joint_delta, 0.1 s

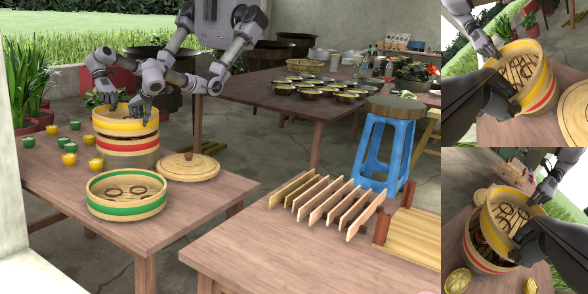R joints 34 -4 78 35 -107 -75, 554 -135 220, 0 0 -100, 0 100 0, 3, tips 15 40 124, 21 57 125, 5 58 125, -12 43 56, -28 40 51. L joints 34 -5 78 35 -107 -75, 553 132 219, -1 0 -100, 0 100 0, 3, tips 15 -38 124, 21 -56 125, 5 -56 125, -12 -43 56, -28 -40 51. Torso joints 527. Base. Camera 1384 1477 711, -64 -68 -35, -74 67 5

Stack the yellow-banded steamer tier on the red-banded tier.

R506499493497501499497t506530485i499483492m500484492r500500500l500500500 L505501495501502499497t504470485i498517493m500514492r500500500l500500500 B481506475
